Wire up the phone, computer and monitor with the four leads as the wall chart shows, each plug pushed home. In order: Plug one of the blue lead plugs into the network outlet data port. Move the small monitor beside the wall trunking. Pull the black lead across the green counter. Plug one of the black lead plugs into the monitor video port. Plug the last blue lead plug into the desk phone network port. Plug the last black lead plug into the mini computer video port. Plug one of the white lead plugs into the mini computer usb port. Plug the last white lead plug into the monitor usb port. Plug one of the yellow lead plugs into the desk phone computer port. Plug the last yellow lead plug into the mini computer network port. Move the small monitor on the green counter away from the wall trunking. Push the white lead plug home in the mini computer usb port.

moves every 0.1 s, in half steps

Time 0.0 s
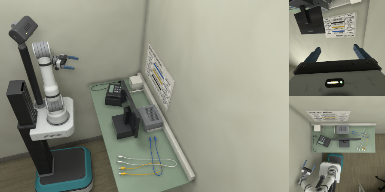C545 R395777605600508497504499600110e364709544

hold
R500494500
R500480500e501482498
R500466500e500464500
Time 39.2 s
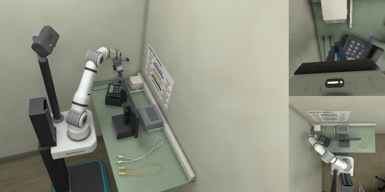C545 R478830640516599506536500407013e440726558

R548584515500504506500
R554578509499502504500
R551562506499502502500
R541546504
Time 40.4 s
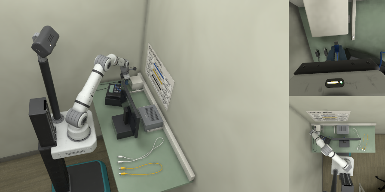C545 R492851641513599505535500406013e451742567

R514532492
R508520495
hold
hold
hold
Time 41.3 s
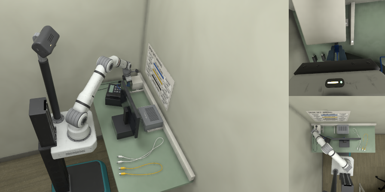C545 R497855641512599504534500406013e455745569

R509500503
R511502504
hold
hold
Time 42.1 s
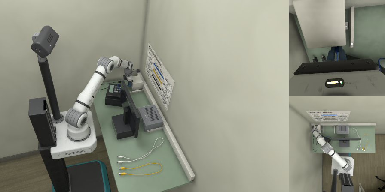C545 R499855642512599504534500406013e456747569

R524502509499500502500
R523502508
R517502506503500499500
hold
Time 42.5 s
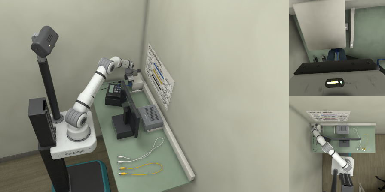C545 R500855642509600503534500406013e458749570

hold
R508500503
R498500499
R496498499
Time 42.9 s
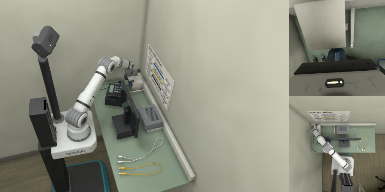C545 R500855642511599504534500406013e457748569

hold
R496498499
hold
R496498499500500500517
R498498499
R500498500
hold
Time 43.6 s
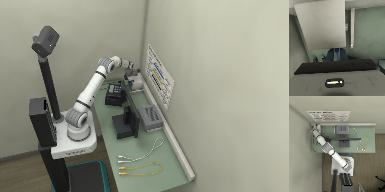C545 R500855642511599504534500406022e457747569

R500498500
R496484499
R492464497
R491442497
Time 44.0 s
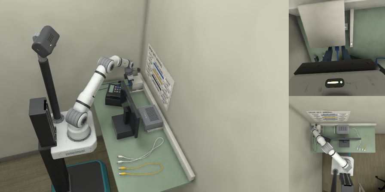C545 R499851642511599504534500406030e456745568

R491430497
R492430497
R494438498
R496462499
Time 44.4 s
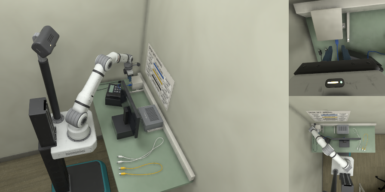C545 R497836641511599505534501406030e453738563

R498486499
hold
hold
R506478483499496502470
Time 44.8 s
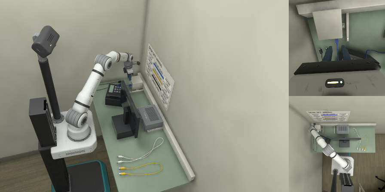C545 R497835641511599504534500406030e453737563

R513458464499492502500
R526464435499486504500
R536486413496480505500
R539500406496476505500
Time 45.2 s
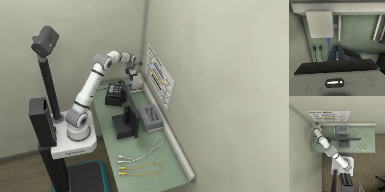C545 R503828628508600504544500410003e455729554

R540502404498476506500
R538504403496476505500
R538506403497478503500
R538506403497478503500
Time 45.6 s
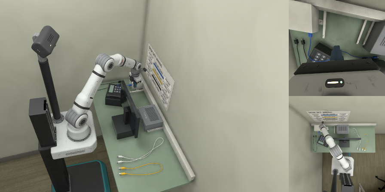C545 R511830607504600503559500419000e458723543

R538504403497476501500
R538504403497476501500
R538506403500478500500
R540506404500478500500
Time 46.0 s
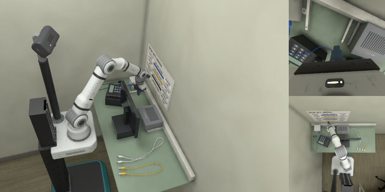C545 R520831586503600503572500431000e461718533

R538504403501476498500
R538504403501476498500
R538504403503478497500
R538504403503478497500
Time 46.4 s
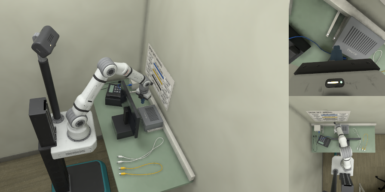C545 R528832564504600506583500445000e464716522

R538506403505476498500
R538506403506476496500
R538504403506478496500
R535504404508478496500
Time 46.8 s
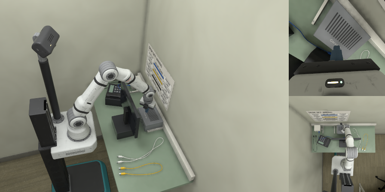C545 R537833543505599511592500460000e467714511

R537504405510476495500
R539504406512476496500
R537504405512478496500
R537512407511478498500
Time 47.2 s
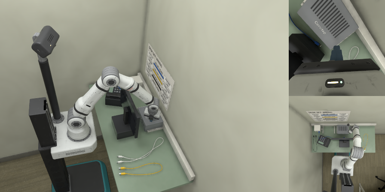C545 R545834522505598521597500477000e472716500

R533524410511476498500
R530548424514476497500
R521570442513478499500
R512580466511482500500
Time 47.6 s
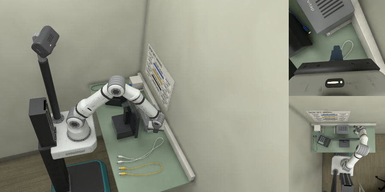C545 R551844505502595531600500494000e483724490

R505582487507488498500
R501578498503494497500
R502570494
R510548472500500500500
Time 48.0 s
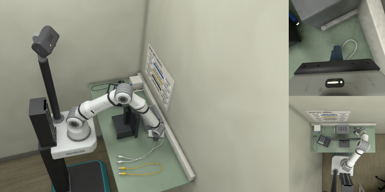C545 R552861503500594534600500500000e493734487

R520526446
R524510430
R526508424
R528508423
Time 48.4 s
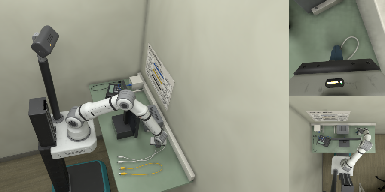C545 R557864490501594535600499500000e496739479

R528508423
R528508423
R528508423
R528508423
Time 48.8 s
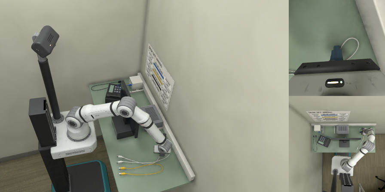C545 R563864474500594535600499500000e498744471

R525504426
R517480449
R509452476
R501430498
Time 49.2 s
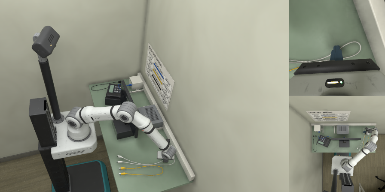C545 R567859463500594535600500500000e498746466

R495432509
R497460508
R501486503
hold
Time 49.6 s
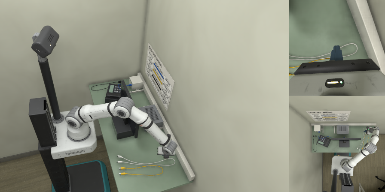C545 R567850464500594534600500500000e494740467

hold
R497468501500498500540
R494436504500496500540
R484416515500496500540
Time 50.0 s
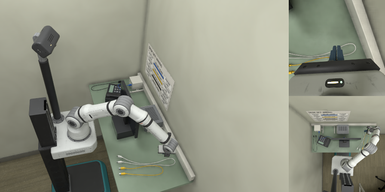C545 R566843464500594534600500502006e492737468

R473412526502494501540
R463412536504492501540
R456418544502492501535
R450424548502492501500
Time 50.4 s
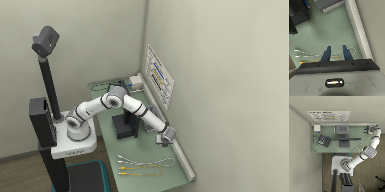C545 R559824472498594535600499507042e481724474

R447426551504492501500
R447426551504492501500
R447426551502492501500
R448428553502492501500
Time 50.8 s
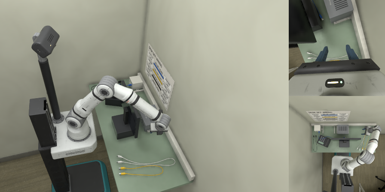C545 R547808483496593536599499512059e468713481

R448428553504490501500
R449428552504490501500
R447428551501492503500
R447426551501492503500
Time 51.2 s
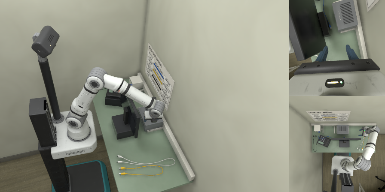C545 R536792494493593537598500519059e453706487

R447428551504492501500
R449428552504492501500
R449428552502492501500
R446428553502492501500
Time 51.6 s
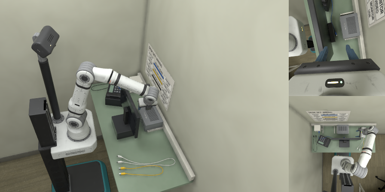C545 R524776506491592538597500525059e439701491

R444432554504492501500
R440450559504492501500
R436474564501492503500
R437508562501492503500
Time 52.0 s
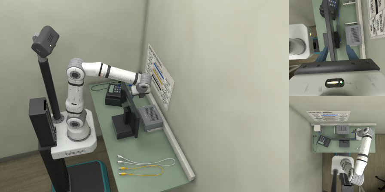C545 R511765519488591539595500530059e426699493

R443538556504492501500
R458548544504494501500
R469544531
R484526515
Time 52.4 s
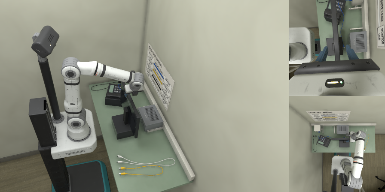C545 R501774529485591539594500534059e420699493

hold
hold
hold
R503530503491498497485
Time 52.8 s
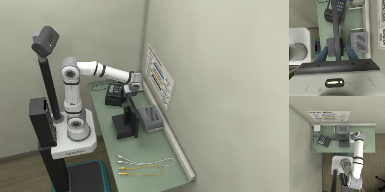C545 R501775529485591540594500534059e420699493

R502560505481498493500
R503568503479500492500
R503562499482500491500
R501560496484500492500
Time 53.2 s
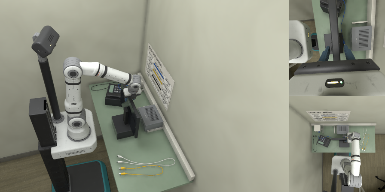C545 R501789530490596527594500535044e422699494

R501554498485500494500
R500532500491500497500
hold
R499500497
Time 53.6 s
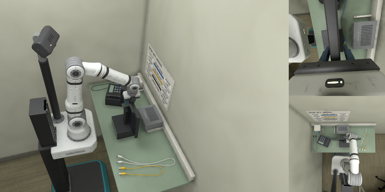C545 R501796530493598520594500535044e425699495

hold
R502500501500500500460
R500500500500500500460
R500500500500500500460
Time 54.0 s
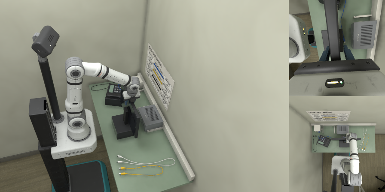C545 R501796530493598520594500535039e425699495

R500500500500500500461
hold
hold
hold
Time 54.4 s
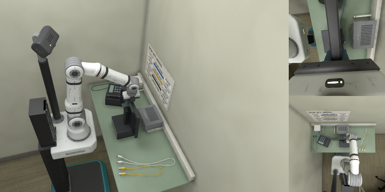C545 R501796529493598520594499534022e424699495

hold
R502494501
R502488501
R502480501
R500472500499500504500
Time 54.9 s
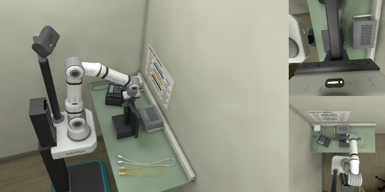C545 R501796530493598520594500535022e424699495

R498462499
R497456497499500504500
R501442492
R502450488
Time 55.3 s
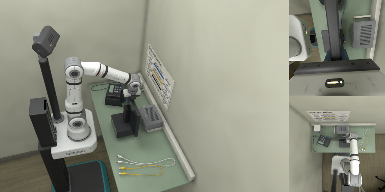C545 R501791529491598519594502535022e423699494

R504462482
R505472474
R511472466498500506500
R514474456
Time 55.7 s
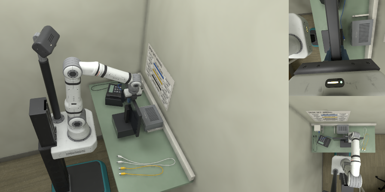C545 R503787525491598520594501535022e422699494

R519478449
R523480443
R526480435
R533482429
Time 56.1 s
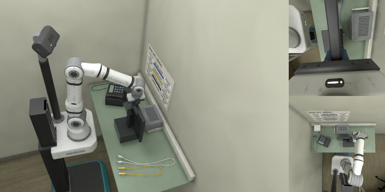C545 R509786513492598520594501535022e425699493

R544484427
R552486428
R558484434
R562482442
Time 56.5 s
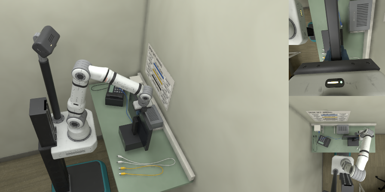C545 R520786497491598519594501535022e436701492

R571482452
R580484463
R586484476
R583484488
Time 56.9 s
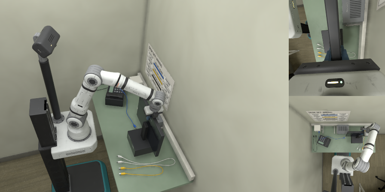C545 R538786489491598519594502535022e453706488

R578482503
R574482512
R568484519
R559486520
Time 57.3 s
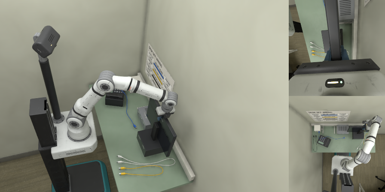C545 R555786491490598519594502535022e468713488

R546486519
R535486519
R526488516
R521490512
